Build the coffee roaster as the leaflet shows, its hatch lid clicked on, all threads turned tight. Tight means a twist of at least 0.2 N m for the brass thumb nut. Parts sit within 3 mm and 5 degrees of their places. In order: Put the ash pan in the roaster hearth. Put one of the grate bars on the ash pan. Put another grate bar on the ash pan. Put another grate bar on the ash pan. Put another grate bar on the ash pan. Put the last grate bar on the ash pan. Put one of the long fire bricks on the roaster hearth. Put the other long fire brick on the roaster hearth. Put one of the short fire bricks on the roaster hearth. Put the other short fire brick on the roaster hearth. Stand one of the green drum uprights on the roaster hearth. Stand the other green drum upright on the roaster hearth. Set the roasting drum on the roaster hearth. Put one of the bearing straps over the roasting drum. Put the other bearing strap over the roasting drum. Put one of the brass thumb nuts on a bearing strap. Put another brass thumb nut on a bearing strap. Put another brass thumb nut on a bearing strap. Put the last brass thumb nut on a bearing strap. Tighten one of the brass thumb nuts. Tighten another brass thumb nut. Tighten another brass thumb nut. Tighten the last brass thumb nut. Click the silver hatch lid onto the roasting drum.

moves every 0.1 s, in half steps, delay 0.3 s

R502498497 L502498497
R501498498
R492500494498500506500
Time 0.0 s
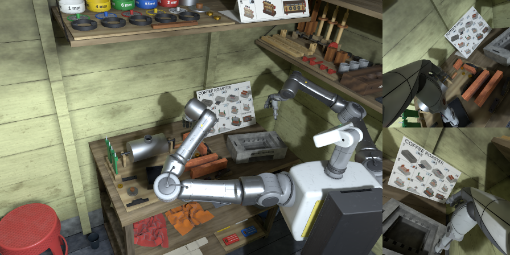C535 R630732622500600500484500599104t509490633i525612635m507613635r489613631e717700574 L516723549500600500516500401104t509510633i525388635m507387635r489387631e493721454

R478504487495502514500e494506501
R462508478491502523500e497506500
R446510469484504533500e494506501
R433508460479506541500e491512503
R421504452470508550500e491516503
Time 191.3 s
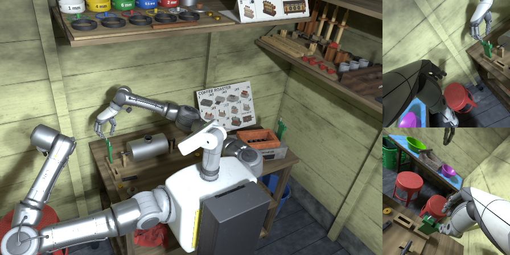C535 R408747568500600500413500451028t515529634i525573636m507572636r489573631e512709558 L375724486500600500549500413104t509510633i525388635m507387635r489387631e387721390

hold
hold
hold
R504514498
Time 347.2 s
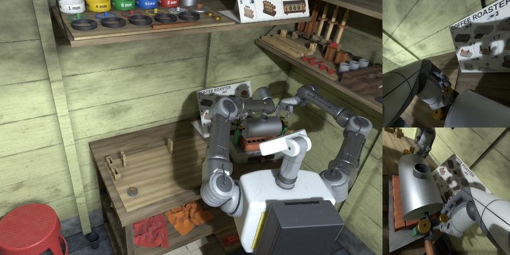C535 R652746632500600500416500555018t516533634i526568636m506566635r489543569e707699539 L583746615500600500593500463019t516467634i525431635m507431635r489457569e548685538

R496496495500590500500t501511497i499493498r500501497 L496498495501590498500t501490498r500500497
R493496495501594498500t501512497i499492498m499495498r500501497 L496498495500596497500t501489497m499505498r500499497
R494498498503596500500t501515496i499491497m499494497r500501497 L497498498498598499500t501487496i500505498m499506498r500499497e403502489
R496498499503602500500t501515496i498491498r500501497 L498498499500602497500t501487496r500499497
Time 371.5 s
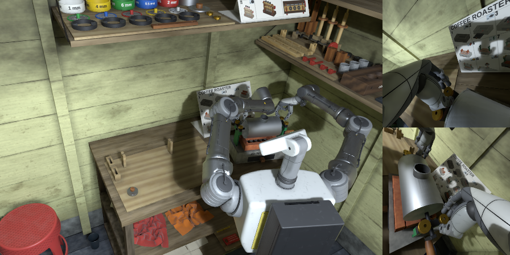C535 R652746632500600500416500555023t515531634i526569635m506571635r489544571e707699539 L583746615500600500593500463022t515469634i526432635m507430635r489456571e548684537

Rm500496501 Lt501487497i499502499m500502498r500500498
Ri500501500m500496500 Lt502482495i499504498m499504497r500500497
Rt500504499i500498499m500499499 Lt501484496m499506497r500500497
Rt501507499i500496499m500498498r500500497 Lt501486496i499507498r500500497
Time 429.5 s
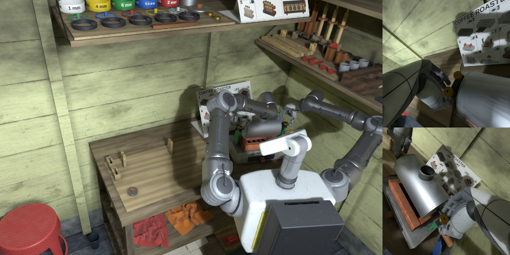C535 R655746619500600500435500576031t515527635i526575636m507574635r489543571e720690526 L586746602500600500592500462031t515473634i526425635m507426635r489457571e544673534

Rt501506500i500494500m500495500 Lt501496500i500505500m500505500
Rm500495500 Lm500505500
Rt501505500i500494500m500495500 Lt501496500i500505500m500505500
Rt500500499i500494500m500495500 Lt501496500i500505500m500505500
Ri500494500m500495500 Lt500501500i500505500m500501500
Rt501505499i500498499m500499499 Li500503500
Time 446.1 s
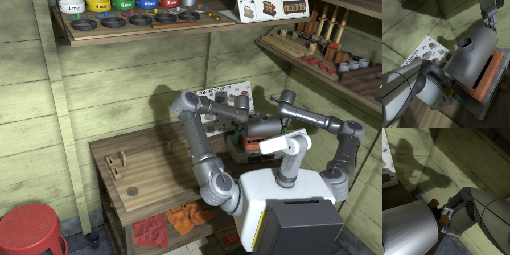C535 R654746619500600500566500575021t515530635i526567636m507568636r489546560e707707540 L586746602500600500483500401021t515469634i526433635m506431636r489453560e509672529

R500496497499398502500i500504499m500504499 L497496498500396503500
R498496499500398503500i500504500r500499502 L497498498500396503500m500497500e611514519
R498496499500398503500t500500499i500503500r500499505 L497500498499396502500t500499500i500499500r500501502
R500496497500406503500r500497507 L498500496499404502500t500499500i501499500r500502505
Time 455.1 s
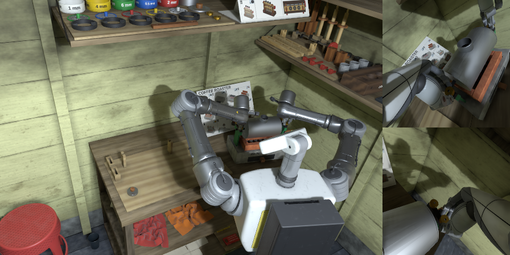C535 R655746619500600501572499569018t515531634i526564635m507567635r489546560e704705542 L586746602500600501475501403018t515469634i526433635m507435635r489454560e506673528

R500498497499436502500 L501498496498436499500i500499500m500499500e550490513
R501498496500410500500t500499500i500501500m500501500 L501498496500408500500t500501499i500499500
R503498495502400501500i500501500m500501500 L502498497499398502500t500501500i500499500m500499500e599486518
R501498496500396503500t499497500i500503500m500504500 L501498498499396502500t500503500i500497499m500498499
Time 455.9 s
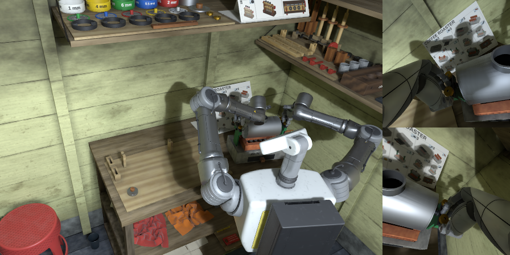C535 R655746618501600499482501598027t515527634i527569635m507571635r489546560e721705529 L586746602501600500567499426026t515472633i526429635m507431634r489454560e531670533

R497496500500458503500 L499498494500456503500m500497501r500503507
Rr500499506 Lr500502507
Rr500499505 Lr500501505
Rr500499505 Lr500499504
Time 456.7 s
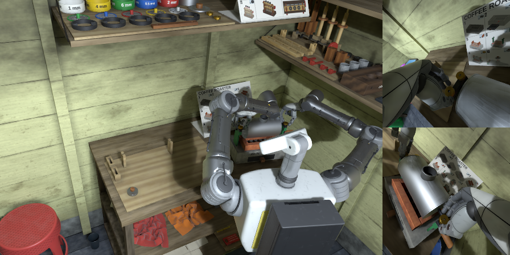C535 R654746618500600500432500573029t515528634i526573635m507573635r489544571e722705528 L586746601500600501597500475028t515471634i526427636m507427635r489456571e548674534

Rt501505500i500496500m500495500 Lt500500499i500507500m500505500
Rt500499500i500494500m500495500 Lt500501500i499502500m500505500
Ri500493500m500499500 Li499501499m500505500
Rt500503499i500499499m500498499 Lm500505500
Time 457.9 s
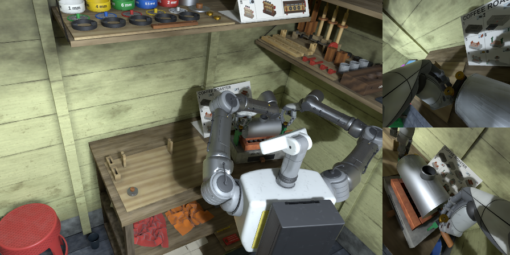C535 R655746619500600500441500580019t515532635i525567636m507567636r489544567e722704528 L586746602500600500593500464018t515469634i526434636m507435635r489456568e544673534

R497498498501604498500t501516496r500501497e456500542 L498498496500606497500t501486496i498510497m500505498r500499497e397500487
R498498499501604498500t501516495r500501497 L500498497501606498500t501486496r500499497
R498498499501604498500t501516495 L501496496501608498500t501486496r500499497
R497498498501600498500t501516495r500501498 L498498496500602497500t501486496e417526486
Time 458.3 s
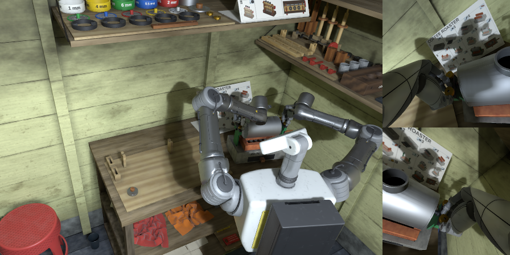C535 R655746618499600499513501599019t516532635i525567635m506567635r489544563e718704532 L586746602500600500541500409018t515469634i526434636m507436635r489455564e523669531

R495496497500566497500t501515495 L495496497500566497500t501486496r500499498
Rt501515495r500502499 L498496496t501486496r500499499
Rt501515495 L502496497501504498500t501486496
Rt501515496i499494498
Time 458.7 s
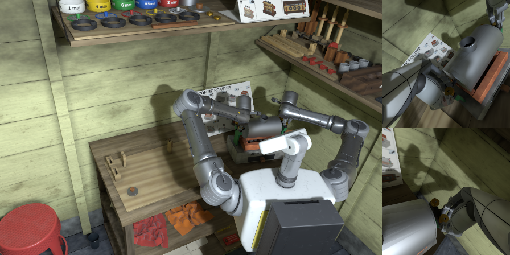C535 R654746619499600500572500570018t516533634i526567635m506567635r489546561e705705542 L586746602500600500474500403017t515468634i526434636m507436635r489454561e506673528

Rt500513497i499495499m500494498
Rt500511498i499496499m500495498
Rt500511497
Rt500511497
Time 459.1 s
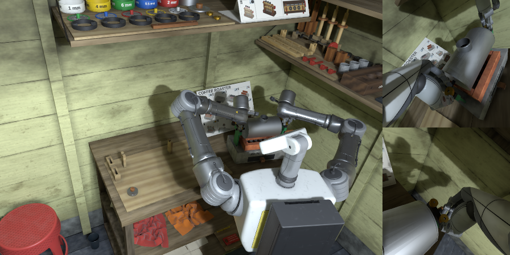C535 R655746618500600500573500569018t516533634i526567635m506567635r489547560e704705542 L586746602500600501472501404018t515469634i526434636m507436635r489453560e506673528

R497496498t500511497
Rt500511497
Rt500511497
Rt500512496i499495498m500493497
Rt500514496i499494498
Rt500508498i500496499m500496498 Lt501492498i499507498m500502499
R498496496500496500500t500501500i500499500m500499500 L498498496500496500500t500499500i500501500m500501500
R498496496500478500500t500499500i500501500m500501500 L500498497500478500500t500501500i500499500m500499500
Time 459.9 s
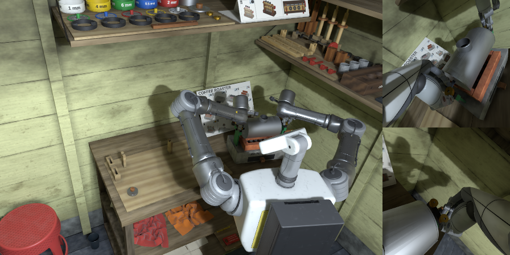C535 R654746619500600500572500569019t516533634i525568635m506567635r489547560e704705542 L586746602500600501473501404018t515469634i526434636m507436635r489453560e506673528

R498496496500440500500t500499500e541498473 L501500496498440499500
R500498497500410500500t500499500i500501500m500501500 L501500496497408500500t500500499i500499500m500499500
R502498497502400501500t500499500i500502500m500501500e564498450 L502498497499396502500t500501500i500499500e601484519
R502498497500398503500t499496500i500505500m500504500 L501498498500394503500t499504500i500496500m500497499
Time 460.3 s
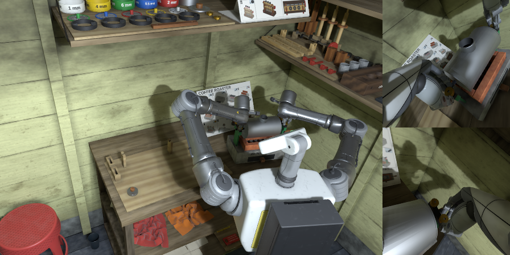C535 R654746619501600500556500583022t515531635i526568635m506569636r489547560e709704539 L586746602501600500493500400021t515471634i527433636m507433635r489453560e510672529

R500498497499398502500i500504500 L498498499500394503500i499495499m500497499
R497498498500398503500t500498500 L497498498499396502500t500502500i499497500m500497499e612516517
R498498499500398503500r500498505 L497498498499396502500t500499500i500497500m500497500r500501503
R500496500502414501500t500501500 L498498496500412503500t500498500i500498500r500501505
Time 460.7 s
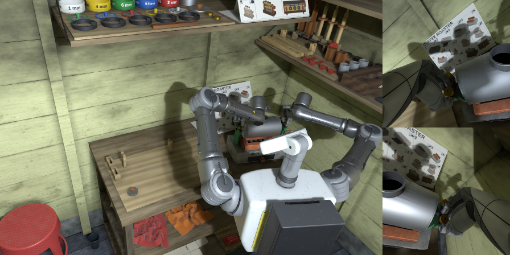C535 R655746618501600499493501600027t515528635i526572635m506571636r489547560e718704531 L586746602501600500558499419026t515473634i527430636m507431635r489453560e525670532

R497494498500452503500r500499506 L499500494500452503500i500499499r500501506
R495496497500486503500t500501500r500499506 L496500495499484502500t500499500r500501506
Rr500499505 Lr500501505
Rr500498504 Lr500502505
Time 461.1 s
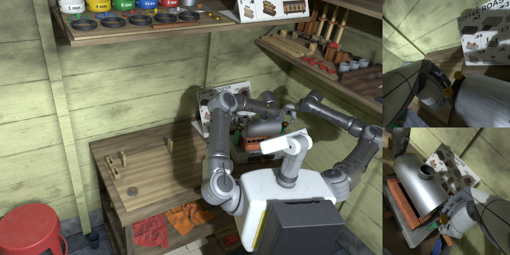C535 R654746619500600500432500573029t515527635i526573635m506573636r489545565e721704528 L587746602501600500597500474029t515472634i526426636m507428635r489455565e547675535

Rr500499502 Li500501500
hold
R501500498 L498500499
R501500498 L497500500
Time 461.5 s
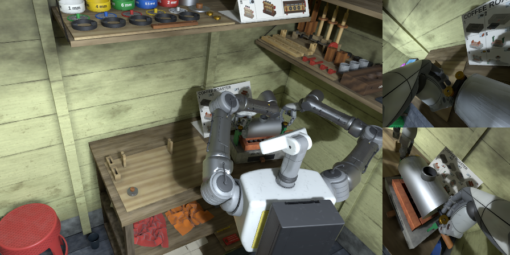C535 R654746618500600500431500573029t515528635i526573635m506573636r489543571e722704528 L586746602500600500597500476029t515472634i526427635m507428635r489457571e547675535

hold
hold
Rt500502500i500499500m500498500
Rt501505500i500496500m500495500 Lt501496500i500503500m499503500
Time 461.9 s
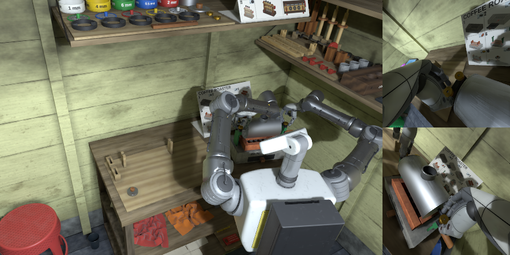C535 R655746619500600500431500573029t515528635i526573635m506573636r489543571e722704528 L586747602500600500597500476028t515472634i526427635m507428635r489457571e548675535

Rt501506500i500495500m500494500 Li500504500m499504500
Rt501503500i500495500m500494500 Lt501496500i500504500
Rt500500499i500495500m500494499 Lt500501500i500504500m500504500
Rt501504499i500499500m500498499 Li500504500m500504500
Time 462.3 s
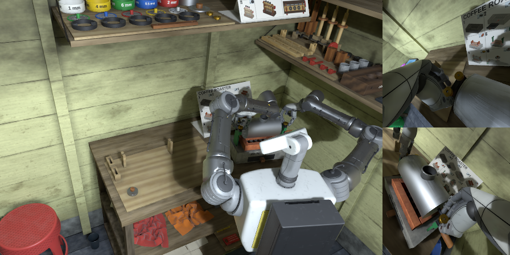C535 R655746619500600500431500573024t515530635i526571635m506570636r489543571e722704528 L586747602500600500597500476026t515471634i526429635m507429635r489457571e548676535

Rt501510498i499497499m500497498r500500499 Li500505500m500504500
Rt502516496i499496498m500496498r500500497 Lt500499500i499500500m500499500
Rt502516496i499495498m500495498 Lt501492498i499501499m500501499r500500499
Rt501515496i499494498m500494498r500500497 Lt501487497i499504498m500504498r500500497
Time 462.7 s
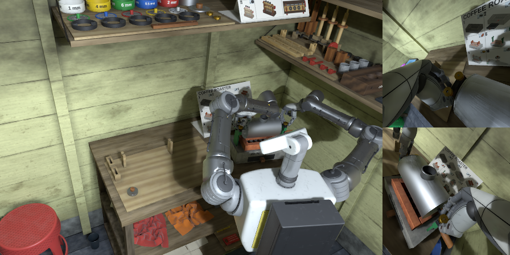C535 R655746619500600500431500573020t515531635i526568636m506566635r489543571e722704528 L586747602500600500597500476022t515471634i526434636m506434635r489457571e548676535

R497498498500502500500t501514496r500500497 L498498496500502500500t501490497
R498498496500532500500t501514496r500500497 L498498496500532500500t500491498i499506498r500500497
R498498496498572499500t501515496r500501497 L498498499501574498500t500491498r500500497e438474491
R495496497501596498500t501516495i499493498m500494497r500501497 L497496498501598498500t500490498r500500497
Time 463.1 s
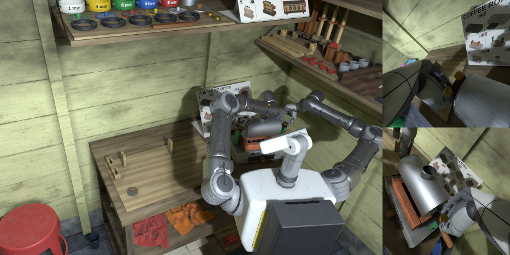C535 R655746619500600500432500573018t516533634i526568635m506566635r489543567e722704528 L586747602500600500597500475019t515469634i526433635m507433635r489457569e547675535

R494496498501602498500t501516496r500501497 L495496497501606498500t500488497i499506498m500505498r500499497
R496498499500604500500t501515496r500501497e458500539 L497498498501608498500t501487497i499507498m500506498r500499497e394496487
R497498498501604498500t501515495 L498498496501606498500t500487497r500499497
R497498498501606498500t501516495r500501498 L498496496501606498500t500487497r500499497
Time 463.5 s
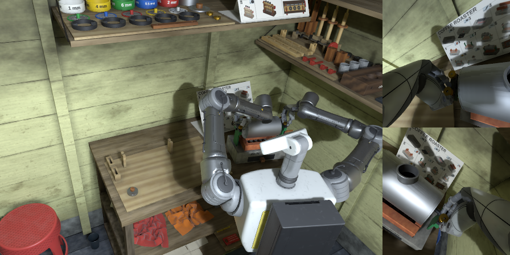C535 R655746618500600499489501599018t516533634i526568635m506566635r489544563e720704529 L586747602500600500561500421019t515469634i525433635m507434635r489457565e530670533

R498496499501604498500t501516495m500494498r500501499 L497498498501604498500t500488497e413526485
R497496498500574497500t501516496r500501499 L497498498501576498500t500488497i499508498r500499498
R498496496500532497500t501516496 L497496498501532498500t500488497r500499499
Rt501515496 Lt500487496i499507498r500498499
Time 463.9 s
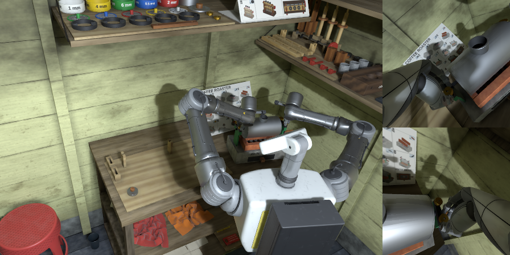C535 R655746619499600500562501578018t516533634i526568635m506566635r489546561e708704540 L586747602499600500487500401019t515468634i526433635m507434635r489455562e509673529

R502498497t501515495 Lt500487497
Rt501515495 Lt500487497
Rt501515495 Lt500488496
R497496498t501515496 Lt500487496
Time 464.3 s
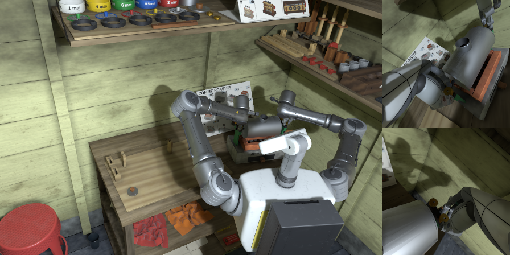C535 R655746618500600500572500569018t516533635i526568635m507566635r489546560e705704542 L586747602500600501473500404019t515468634i526433635m507434635r489454560e506673528

R496496499t501515496 L496496495t500487496
Rt501515496 Lt500487497
R497496498t501516496 Lt500488497
Rt501516496 Lt500488497
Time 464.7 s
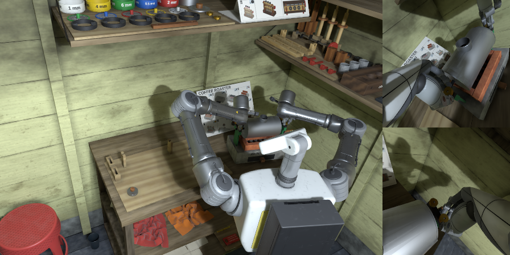C535 R655746619500600500572500569018t516533634i526568635m507566635r489546560e704704542 L586747602500600500473500404019t515468634i526433635m507434635r489453560e506673528

R498496496t501515496 Lt500488497
Rt501510497i499495498m500496498 Lt500492498i499505499m500504498
R498496496500496500500t500502500i500499500m500499500 L498496496500496500500t500498500i500501500m500501500
R498496496500480500500t500499500i500501500m500501500 L498496496500480500500t500501500i500499500m500499500
R498496496500444500500e537494475 L498498496498444499500
R498498496500414500500t500499500i500501500m500501500 L498498496498412499500t500501500i500499500m500499500
R500498497500400500500i500501500 L502496497500400500500i500499500e594484519
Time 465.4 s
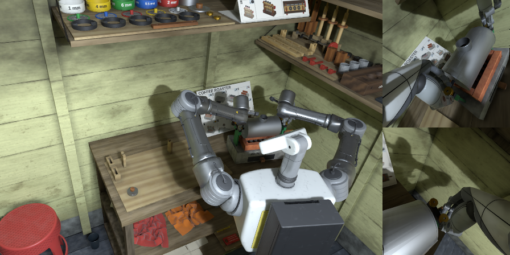C535 R654746619500600500571500570019t516533635i527569635m507567635r489546560e704704542 L586746602500600500475500403020t515469634i526433636m507433635r489453560e506673528

R500498497500398503500t499496500i500503500m500503500 L501498498502396501500t500503500i500496500m500497500
R497498498500398503500i500504499m500504499 L498498499500396503500t500502500m500498499
R497498498502398501500t500497499i500502500 L497500498499396502500m500497499r500501501e613514516
R498496499500398503500r500500501 L498498496499396502500m500498500r500502505
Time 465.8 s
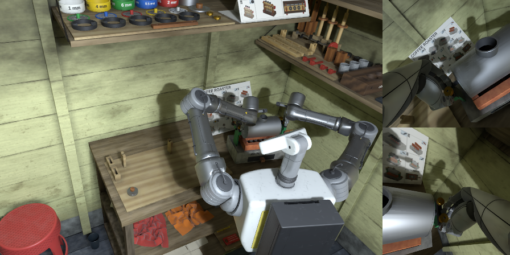C535 R655746618501600499523500597022t515531635i527570635m506569636r489546560e715703534 L586746602501600500530499405023t515470634i526431636m507431636r489453560e519670531

R500494497500412503500t500500499i499499500r500498505 L499498494500410503500t500499500r500503507
R497494498500450503500t500501500r500499506 L501498496499448502500r500501506
Ri499500500r500499506 Lr500501505
Rr500499506 L495498497499498502500r500501504
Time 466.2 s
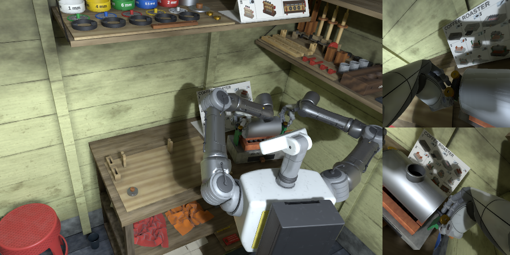C535 R655746619501600500442501582030t515527634i527573635m506573635r489546561e722703528 L586746602501600501592499461028t515472634i526428636m507428635r489455563e545674534

hold
hold
Lr500500501
hold
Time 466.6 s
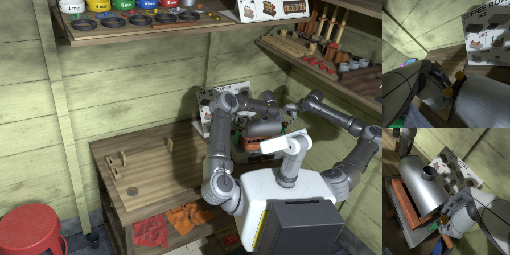C535 R654746618500600500431500573029t515528634i525573635m506573635r489544569e722703528 L586746602500600500597500475028t515471634i526428636m507427636r489457570e547675535

R498500499 L497500498
hold
R500498497 L500498497
L500498497
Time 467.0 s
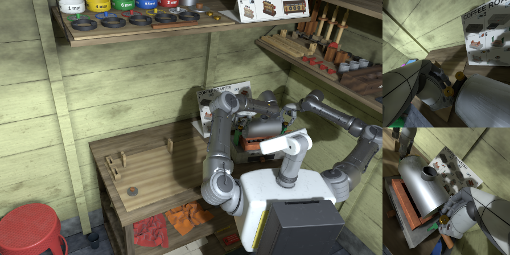C535 R654746619500600500432500573029t515528634i525573635m506573635r489544570e722703528 L586746602500600500597500475028t515471634i526428636m507427636r489457571e547675535

hold
Rt500501500r500500501 Lt500499500i500502500m500501500
Rt501505500i500496500m500497500 Lt501495500i500505500m500505500
Rm500496500 Li500506500
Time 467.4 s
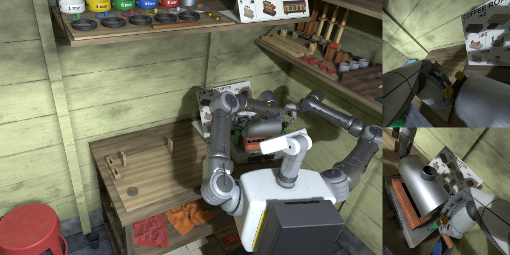C535 R655746619500600500432500573029t515528634i525573635m506573635r489544570e722704528 L586746602500600500597500475028t515471634i526428636m507427636r489457571e548675535

Rt500501500i500495500 Lt500498500i499506500m500506500
Rt500499500i500495500m500496500 Lt500501500i499502500m500506500
Ri500495500m500496500
Ri500495500m500496501 Lt501493499i500504499m500501499
Ri500501500m500496501 Lt502486497i500506498m500502498r500500497
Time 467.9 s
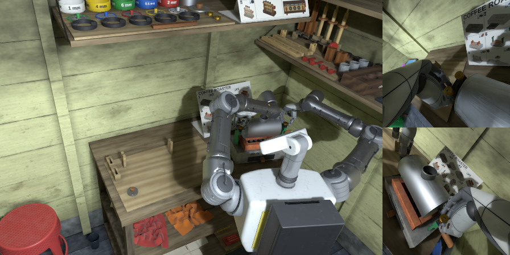C535 R655746618500600500432500573023t515530635i525569635m506569635r489544571e722704528 L586746602500600500597500475021t515469635i526432636m507432636r489457571e547675535

Rt501507498i500498499m500499499 Lt502485496
Rt501512497i499495498m500497497r500500498 Lt501487496i499506498m500504498r500500497
Rt501514497i499493498m500496497r500500497 Lt501487497i498507498m499505498r500500497
R500498497500530500500t501511498i499494498r500500497 L497498498501532498500t501488497i498508498r500500497
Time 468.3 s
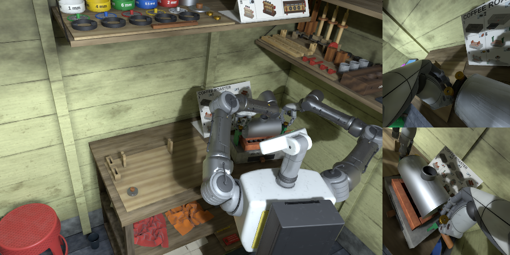C535 R654746619500600500432500573021t515529635i526566636m506566636r489544571e722704528 L586746602500600500597500475019t515468634i526433636m507434635r489457569e547675535

R498498496500572500500t501510498r500500497 L497498498501576498500t501488497r500500497e436474494
R493496495501596498500t501511497i499494498m500495498r500500497 L495498497500600500500t501486496m500505498r500499497
R493498495501602498500t501513497i498493498m500494498r500500497 L497498498500606500500t501484496i499509497r500499497
R496498499501602498500t501514496i498492498m500493497r500501497e459500537 L500498497501606498500t501484496i499510497m500506498r500499497e396500488
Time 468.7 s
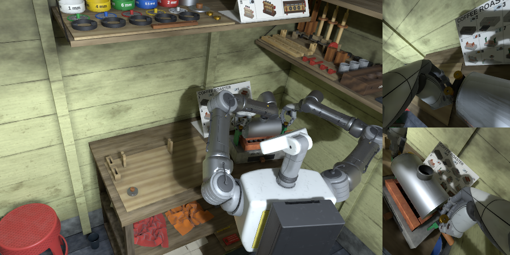C535 R655746619500600499444500583019t515531634i526566635m506566635r489544568e722703528 L586747602500600500591500459018t515468634i526433636m506434635r489457566e545674535

R498498499501604498500t501514496r500501497 L500498497501608498500t501484496
R497498498501604498500t501514496r500501497 L498498496501608498500t501484495r500499498e399520483
R497498498501602498500t501514496r500501497 L498498496500606497500t501484495
R496496495501572498500t501514496 L498498496500576497500t501484495r500498499
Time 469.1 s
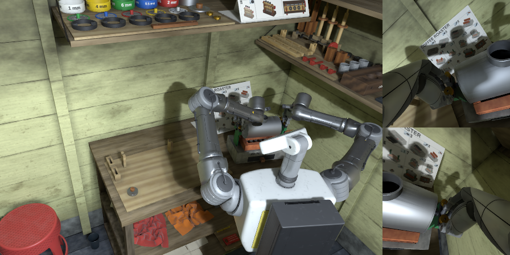C535 R655746619500600500527500596019t515531634i526566636m507566635r489545564e715702534 L586746602499600500525500403018t516468635i526433636m506434635r489455562e519671531

R498496496500530497500t501514496r500501498 L497496498502532497500t501485495
Rt501514496r500501499 L501496496t501484495
Rt501514496 Lt501484496
Rt501514496 Lt501485496
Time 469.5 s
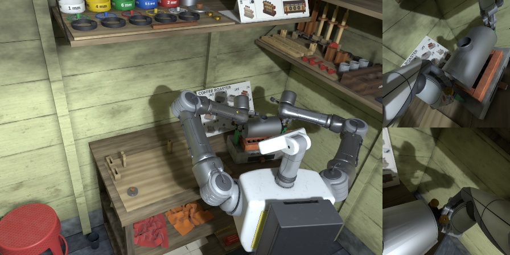C535 R655746619500600501571500571019t515531634i525566636m507566635r489546561e705703541 L586747602500600500472500404018t516468634i527433636m506435635r489454561e506674529

R495496497t501514496 Lt501485496
Rt501514496 Lt501485496
R493494495t501514496 L499496494t501484496
Rt501514496e492494504 Lt501484496
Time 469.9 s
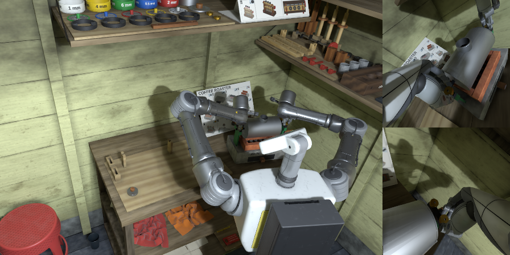C535 R655746619500600500571500571019t515531634i525566636m507566635r489546560e705703542 L586746602500600501472501404018t516468634i527433636m506434635r489453561e505674528

Rt501514496 L499496494t501484495
Rt501514496 Lt501484495
Rt501514496 Lt501484495
Rt500511498i499493498m500495498 Lt500488497i498508498m500505498
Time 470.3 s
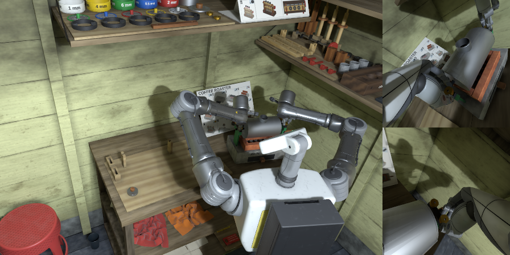C535 R654746619500600500571499571019t515531634i525566636m507566635r489546560e705703542 L586746602500600501472501404018t516468635i527433636m506434635r489453561e505674528

R496496495500498500500t500504499i500497499m500498499 L498496496500498500500t500495499i499503499m500502499
R496496495500490500500t500499500i500501500m500501500 L498496496500490500500t500501500i500499500m500499500
R498496496499456502500 L498496496498456499500e538488509
R498496496499420502500t500499500i499500500 L498498496498418499500t500501500
R501498496500404500500t500499500i499500500m500500499 L501498496499400502500t500501500i500499500m500500499e594484519
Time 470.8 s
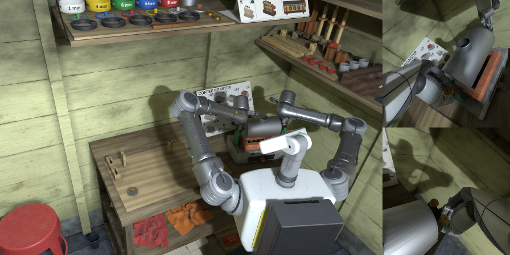C535 R654746618501600500569499573021t515531634i526567636m507567635r489546560e705702541 L586746602500600501476501403020t515468635i526432636m507433636r489453561e506674529

R500498497500400500500t500497500i500502500m500502500 L502498497500396503500t500502500i500498500m500498500
R498498496500400503500i500503500m500503500e546500459 L498498499500394503500t499505499i500494499m500495499r500501503
R497498498500400503500i500503499m500503500 L495500497499394502500t500503500i499495499m500495500r500502506
R500498497502400501500t500501500i500503500r500499503 L498498496499396502500i499497499m500497499r500503507e612522515
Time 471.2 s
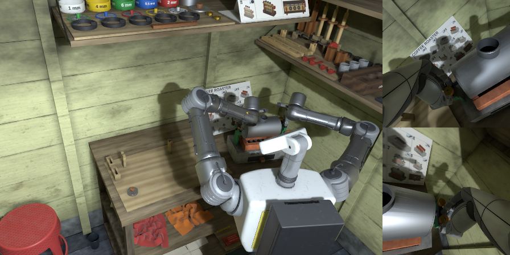C535 R654746618501600499509501600024t515529634i525569636m507569635r489546560e717703532 L586746602501600500542500409023t515470635i527430636m507431636r489453561e522670531

R500496500500404503500t500501500i500502500r500499506 L500500497499400502500t500499500i499500500r500502507
R498496499500438503500i500501500 L500498497500434503500i500502500m500501500
R497496498500476503500r500499506 L498500496r500500503
Rr500499505 L495500494499496502500i500501500
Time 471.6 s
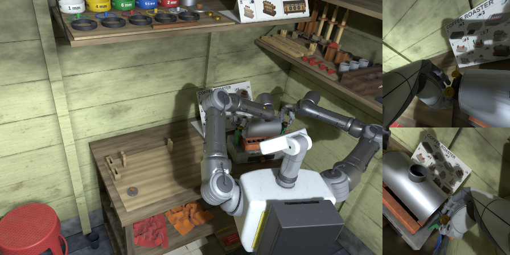C535 R654746618501600500447501584028t515528634i525572636m507572635r489546562e722702527 L586746602501600500590499457031t515473634i526425635m507426635r489456567e539672534

Rr500498504
Rr500499502 L498498496500500500500
hold
hold
